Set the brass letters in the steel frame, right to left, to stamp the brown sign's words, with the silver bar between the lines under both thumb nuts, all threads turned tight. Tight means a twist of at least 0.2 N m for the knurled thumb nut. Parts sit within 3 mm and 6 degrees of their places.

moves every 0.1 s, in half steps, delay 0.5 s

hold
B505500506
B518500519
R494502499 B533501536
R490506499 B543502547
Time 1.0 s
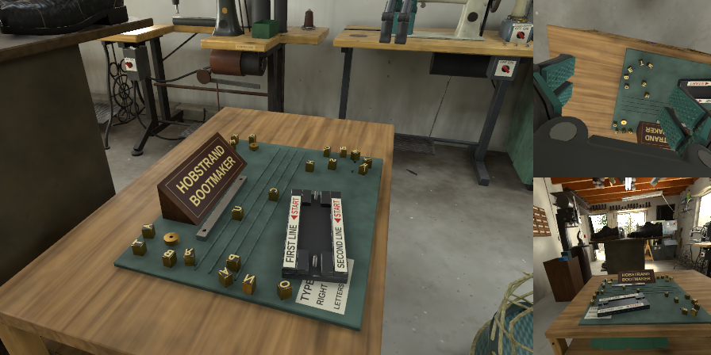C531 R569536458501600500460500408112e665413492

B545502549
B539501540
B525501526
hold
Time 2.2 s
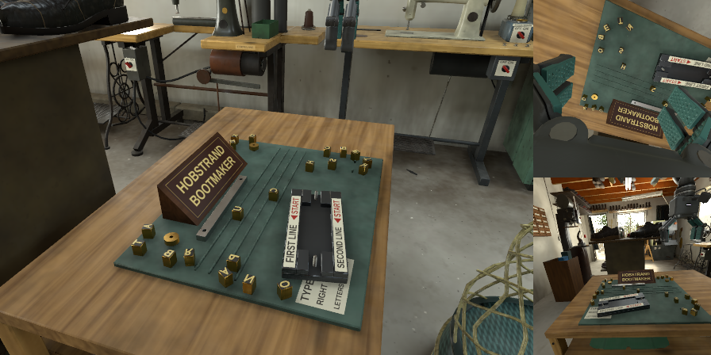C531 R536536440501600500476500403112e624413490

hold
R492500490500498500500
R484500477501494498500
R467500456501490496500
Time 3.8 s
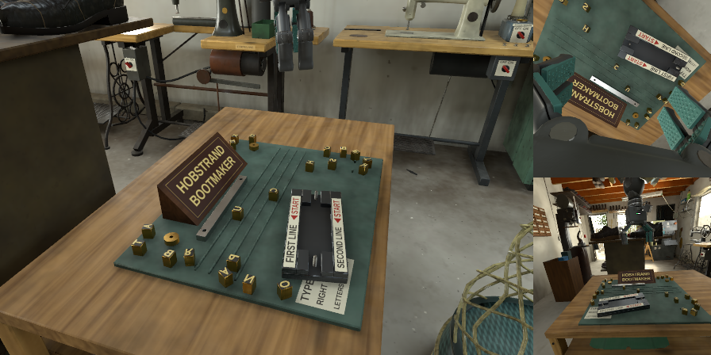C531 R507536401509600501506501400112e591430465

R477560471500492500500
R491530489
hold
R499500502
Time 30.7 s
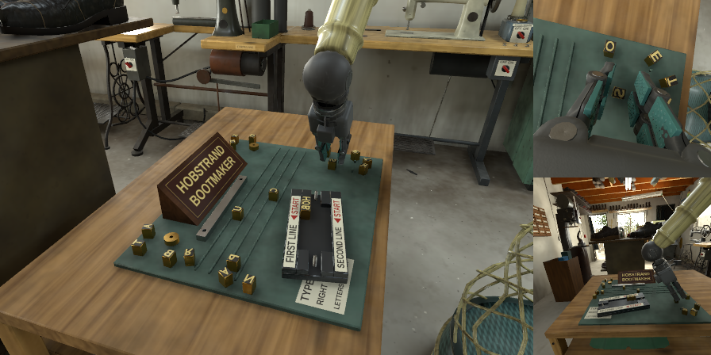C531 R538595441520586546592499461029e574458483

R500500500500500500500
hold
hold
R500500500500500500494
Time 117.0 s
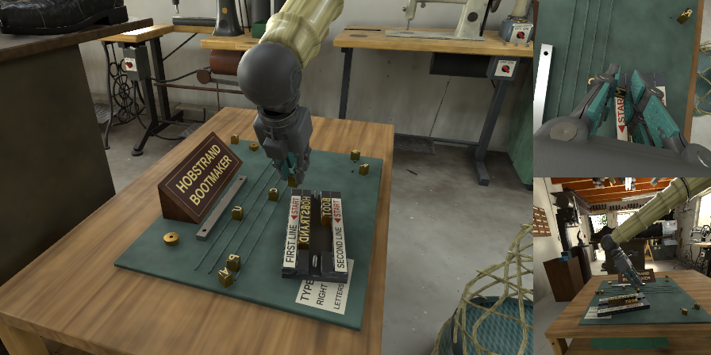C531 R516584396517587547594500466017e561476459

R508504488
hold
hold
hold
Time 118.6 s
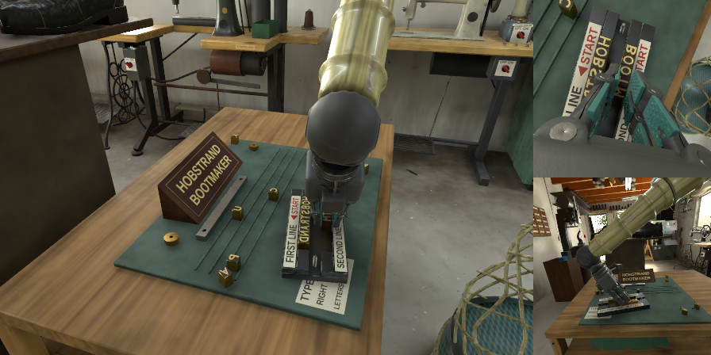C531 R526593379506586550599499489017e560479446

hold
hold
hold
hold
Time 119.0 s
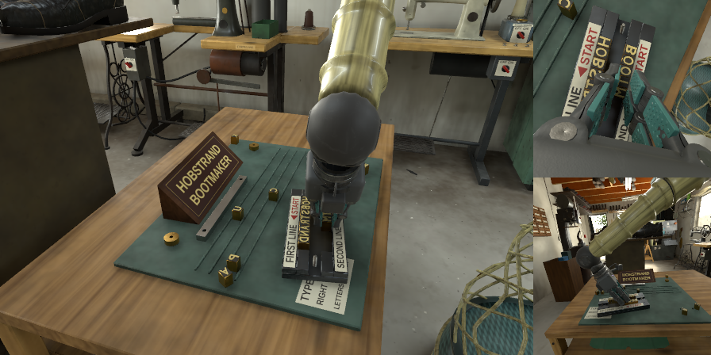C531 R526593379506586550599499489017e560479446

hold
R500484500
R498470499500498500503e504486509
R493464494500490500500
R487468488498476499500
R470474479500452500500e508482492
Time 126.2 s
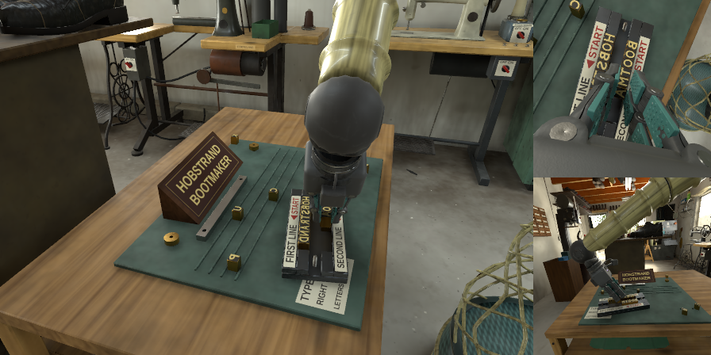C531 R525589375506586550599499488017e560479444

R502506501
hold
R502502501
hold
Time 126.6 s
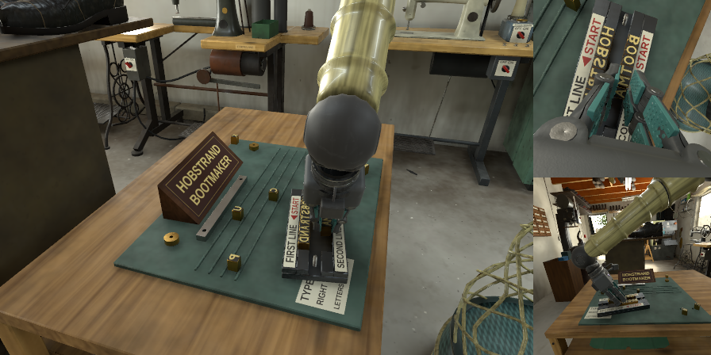C531 R526593376507586550599499489017e560480443

hold
R500500500500500500510e497508503
R500500500500500500509
hold
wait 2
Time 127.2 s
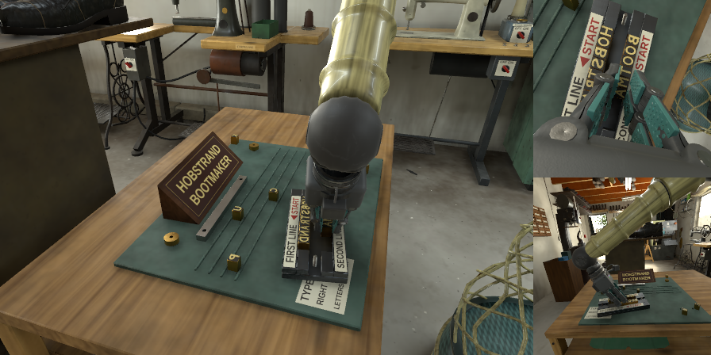C531 R526593376506586550599499489017e560480443

hold
hold
hold
hold
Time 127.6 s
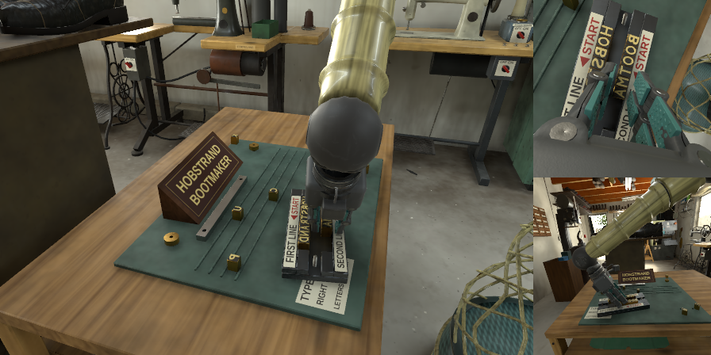C531 R526593376506587550599499489027e559481444

R500484500
R499470502500502500503
R495466511500510500500
R491472526500524500500
R480476550500548500500e499502548
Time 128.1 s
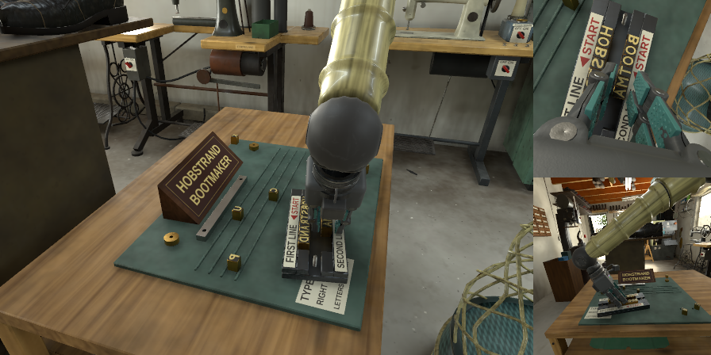C531 R526593376506586550599499489026e559481444

R473480576500572500500e497510570
R463486598501592498500e500516589
R456492608500606500500e503520602
R453496610500612500500e509520610
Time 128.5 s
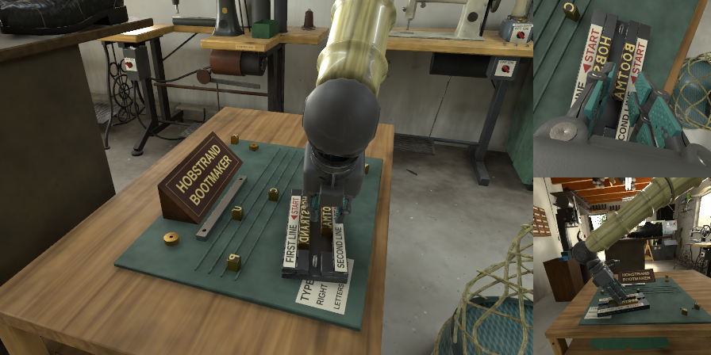C531 R525587379510586549598500480029e560477447

R451498611500612500500e516518614
R448500608500610500500e523516614
R446500607500610500500e531512614
R444500607500612500500e539508614
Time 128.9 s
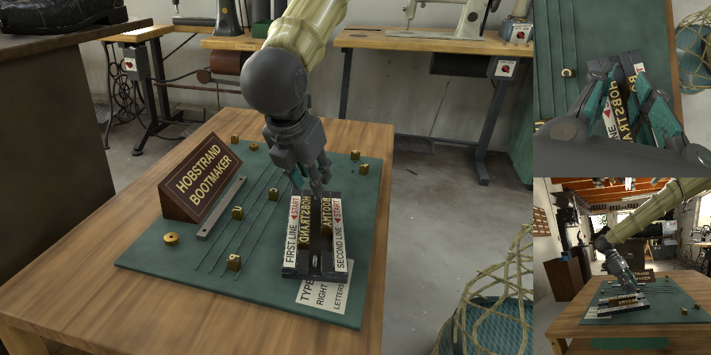C531 R517584398538586533566500425029e561480465

R441498610500612500500e546502612
R439498610502612501500e552496605
R436500611502612501500e555492596
R434506613501612502500e557486586
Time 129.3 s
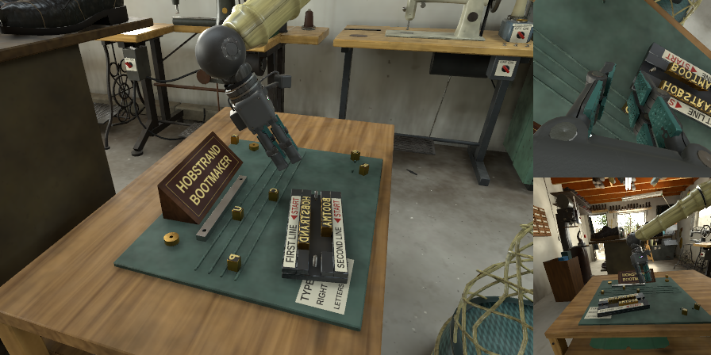C531 R506584421550586494488500401029e565483490

R434512613501608502500e555484573
R438520603501598502500
R449526588501584502500
R465524561501560502500
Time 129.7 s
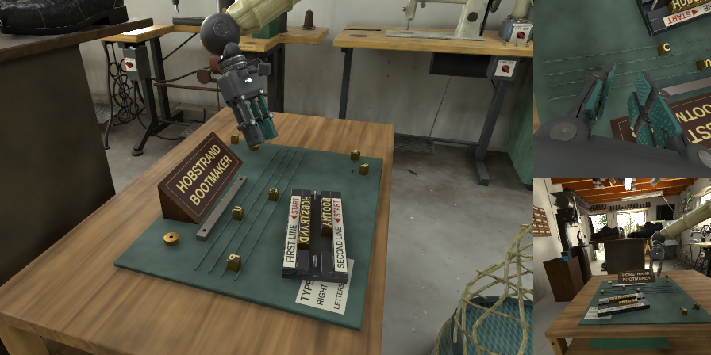C531 R493584445530586459418502443029e576483512

R480516536501534502500
R490510514501516502500
hold
hold
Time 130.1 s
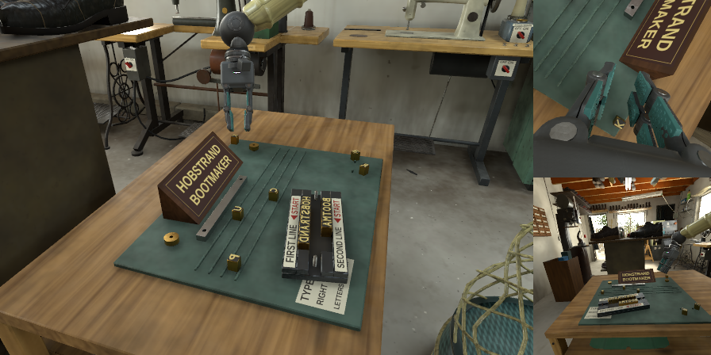C531 R479588468495587450401502513029e585481524

hold
hold
hold
R501498496
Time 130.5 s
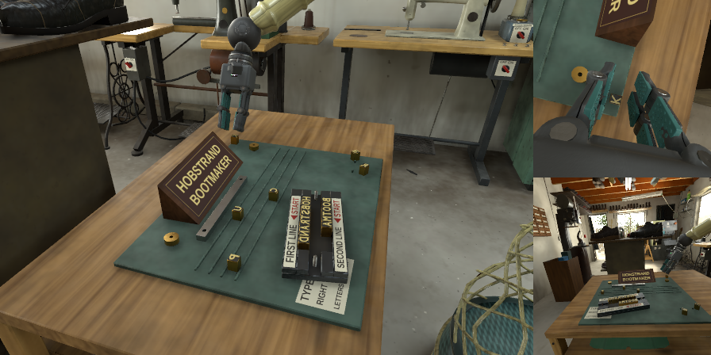C531 R476591473486587452405501530029e586480525

hold
hold
R499500498
hold
R501502498
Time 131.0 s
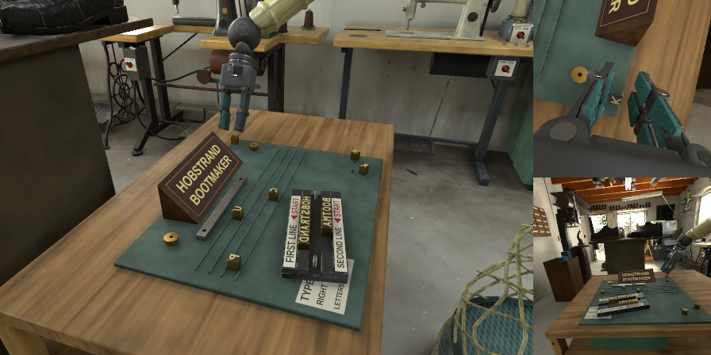C531 R477591473486587452404501530029e586479525

R500514500
R499526502e496522507
R500528500
R500520500
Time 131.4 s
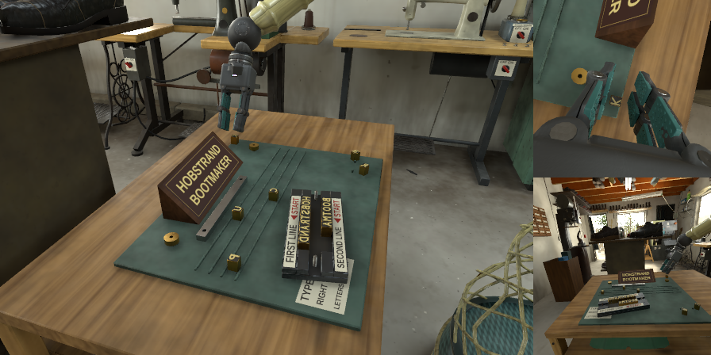C531 R476591472486587452404501529029e586479524

R501508498
hold
R502500501500500500483
hold
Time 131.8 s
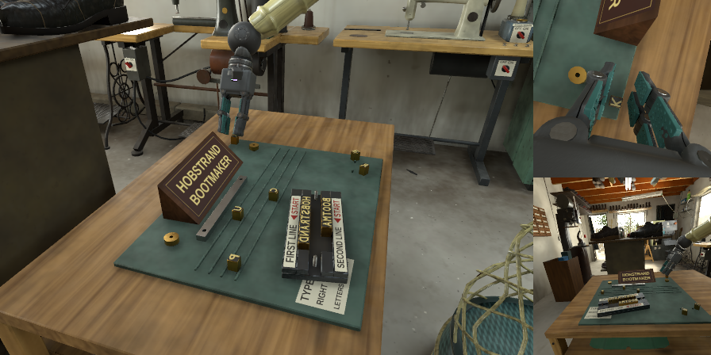C531 R476594472486587452404501529029e585482525

hold
hold
hold
R501500498500500500494
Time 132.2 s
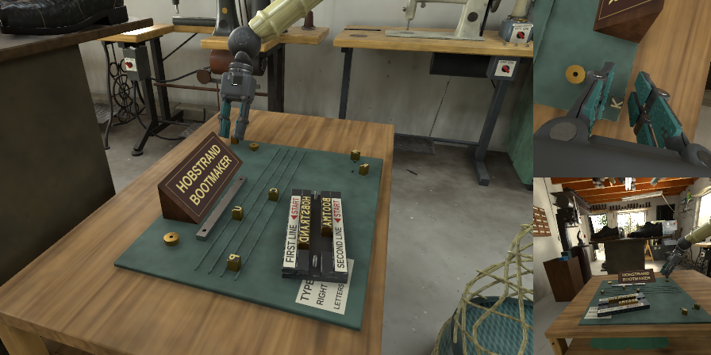C531 R476596472486587452404501529029e585483525

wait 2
R500484500
R501468498
R506458487
R512460470500498500500
R524464444500496500500
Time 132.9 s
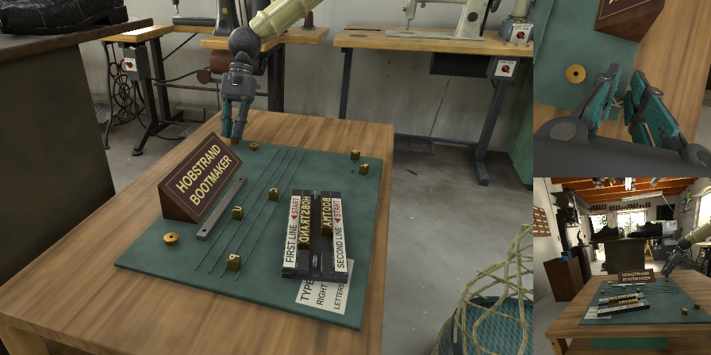C531 R477596472486587452404501529017e585483525

R537470419500496500500
R547478395500494500500e502456471
R553484382500494500500e497460466
R554492378500494500500e489462456
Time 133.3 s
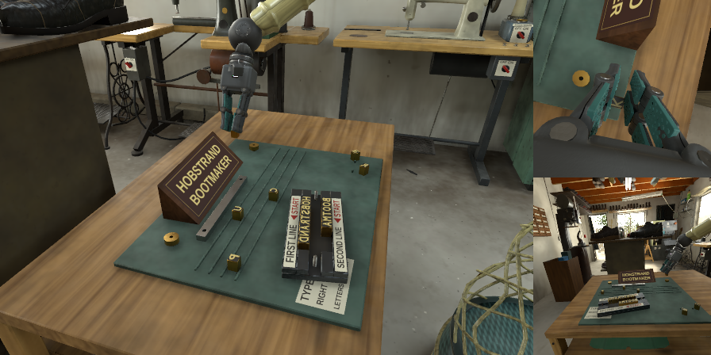C531 R478589469486587452404500529017e586478524

R554496378500492500500e487464451
R555498376498492499500e482470445
R555500376498494499500e481470439
R554500378500494500500e481470435
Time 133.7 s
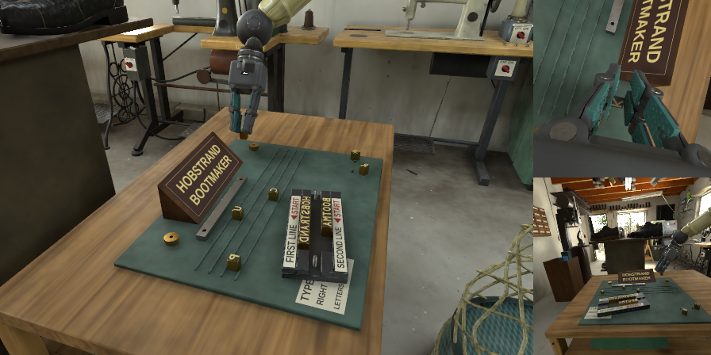C531 R487584448487587452403500525017e587468518

R556498378500494500500e480472430
R557500377500494500500e481474424
R554500378500494500500
R554502378498494499500
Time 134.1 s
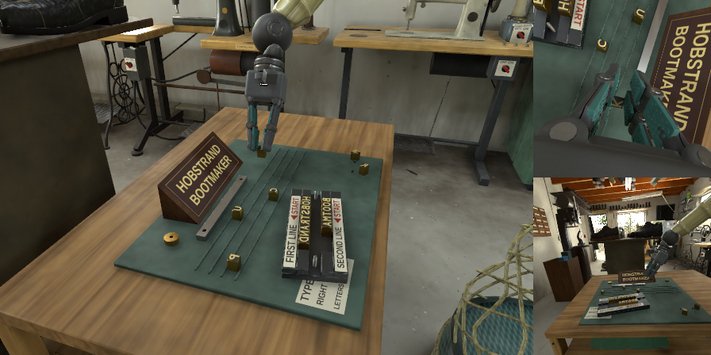C531 R499584422490587451402500521017e583460506

R554504380498494499500
R549508391500494500500
R542508408500494500500
R530508436
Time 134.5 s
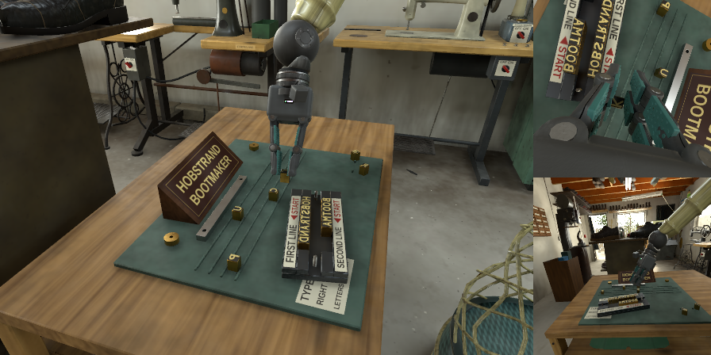C531 R511584395492587451401500516017e579454489

R518506464498498499500
R509502484
hold
R500500500
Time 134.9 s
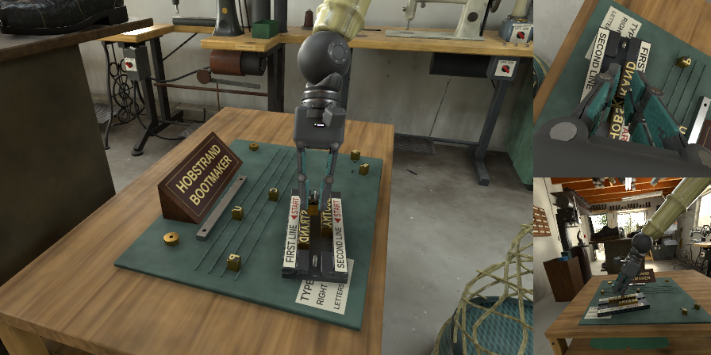C531 R522585372494587451401500512017e576450470

hold
hold
hold
hold
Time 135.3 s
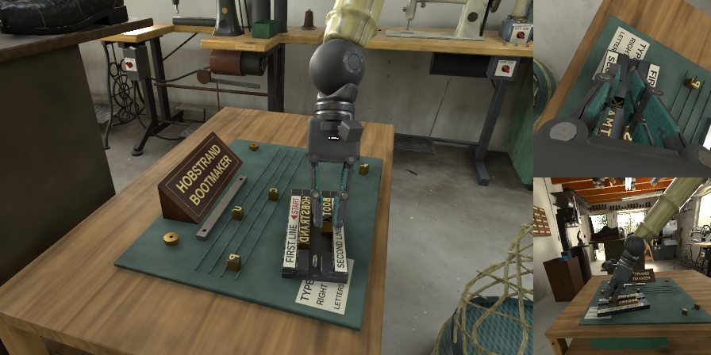C531 R525586367495586450401500511017e575450466

R499500502e498502506
Re498502506
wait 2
R502512501
R501526502
R501528502
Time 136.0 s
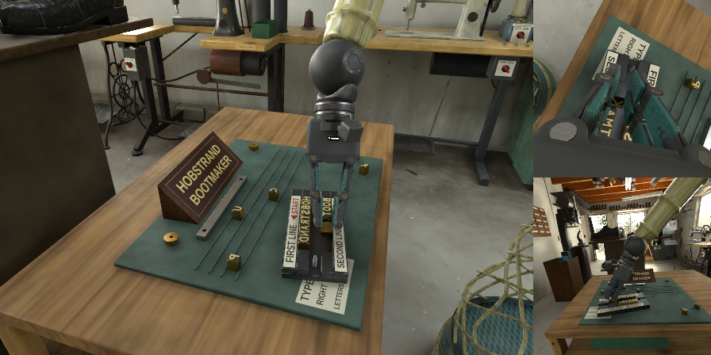C531 R524586367495586450401500511017e575451467

R501522502502500501500
R506512502
R508506502
R505506504
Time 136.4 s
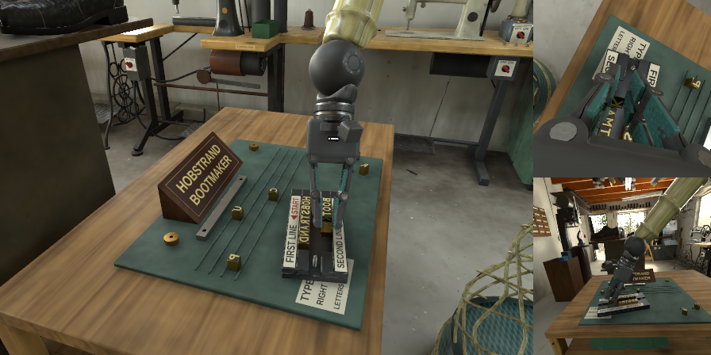C531 R525587367495586450401500511017e575452467

R501508502
hold
hold
R500502500500500500510
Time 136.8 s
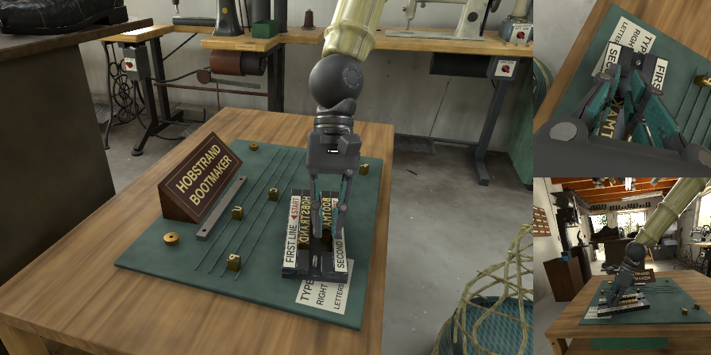C531 R525592368495587451401500511017e573454465

R500500500500500500509
hold
hold
hold
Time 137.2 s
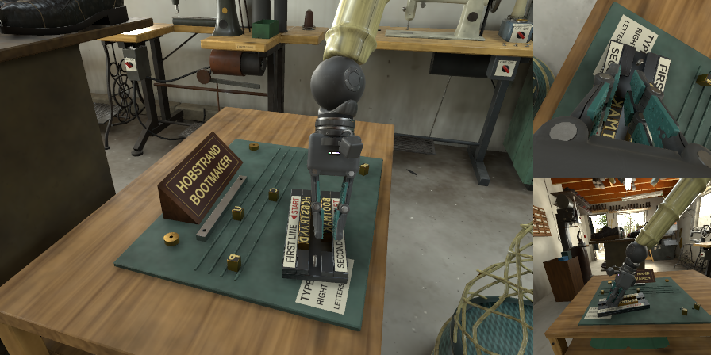C531 R525593368494587450401500511017e573454466

hold
hold
hold
R501484498
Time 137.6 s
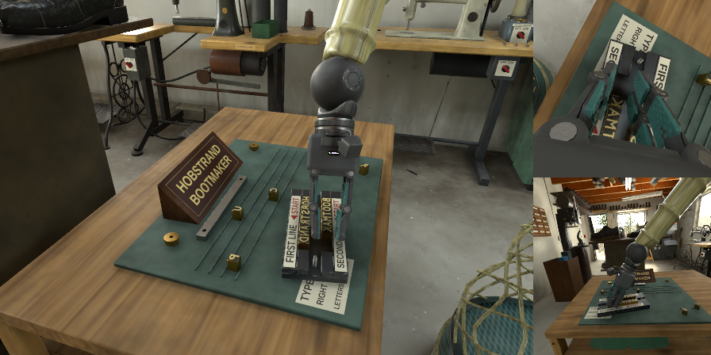C531 R525593368494587450401500511026e573454466

R500470500500500500503
R504464509500498500500
R510470524500494500500e515488537
R516476546500490500500e517494561
R525482567501486498500e521498581
R534486588501482498500
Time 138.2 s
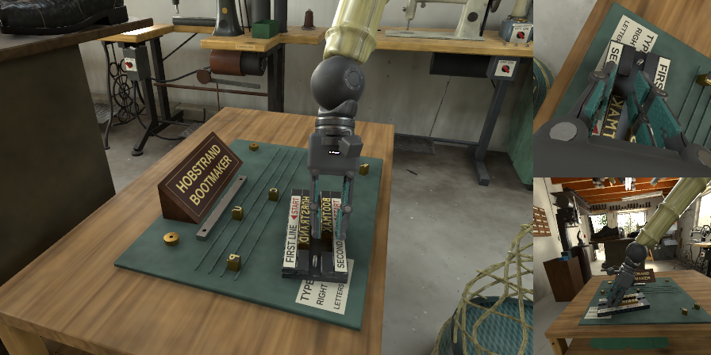C531 R525591368494587450401500511026e574452466

R538492602500478500500
R541498609500476500500e536518618
R542500611501474498500
R542502613501474498500
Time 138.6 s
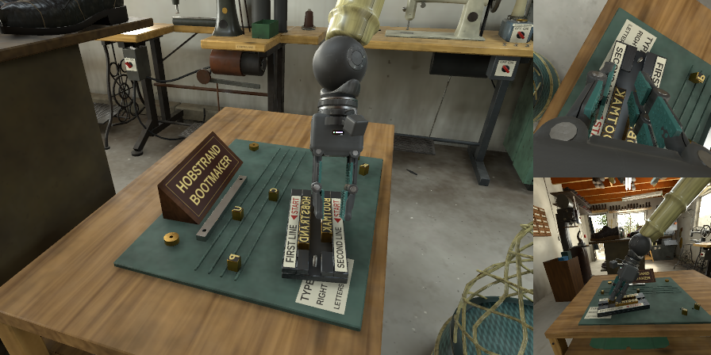C531 R528585375497587450400500506029e578450478

R544500612501476498500
R544500612501476498500e556520598
R542502611502476499500e557524594
R540506611502476499500
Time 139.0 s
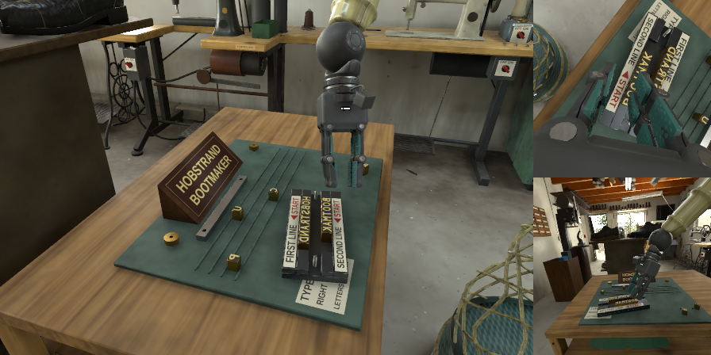C531 R535583394504587450400499492029e584451496

R541510609501476498500
R538520595501478498500e547528565
R530528579502482501500e536528551
R520528555502488499500e519522530
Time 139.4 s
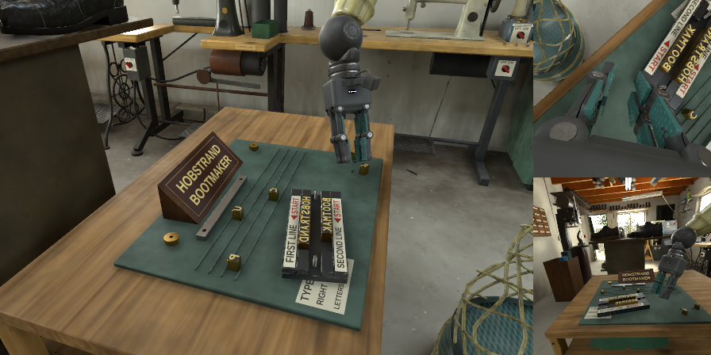C531 R544583418513586451403500474029e595456518

R512520532501492498500
R505512514
R501504504502498501500
hold
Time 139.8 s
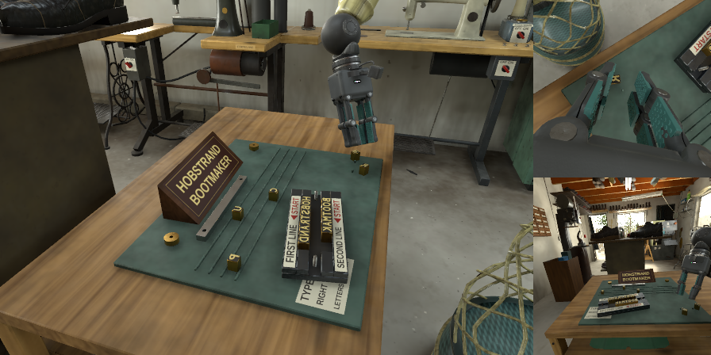C531 R554586443521586454410500457029e609463538

hold
hold
hold
R501516498
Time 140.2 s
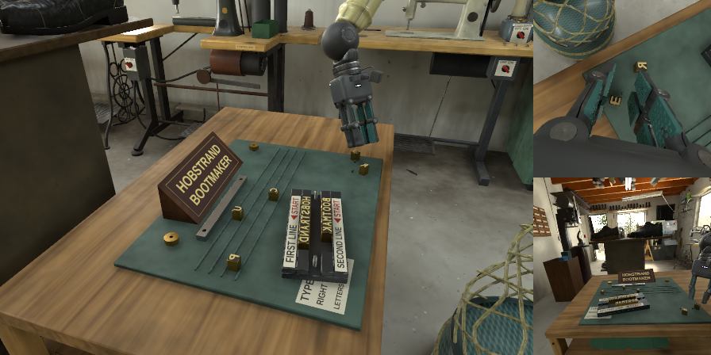C531 R556590449524586455412500453029e610465541

R501530498
R500530500498500499500
R500518500
R502508499
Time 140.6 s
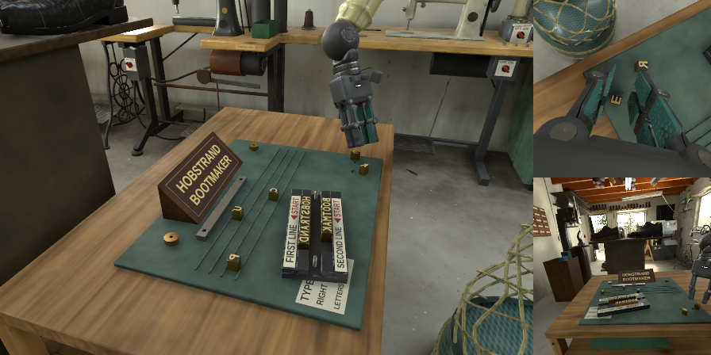C531 R556590449524587456412500452029e610465540

hold
hold
R500500500500500500483
hold
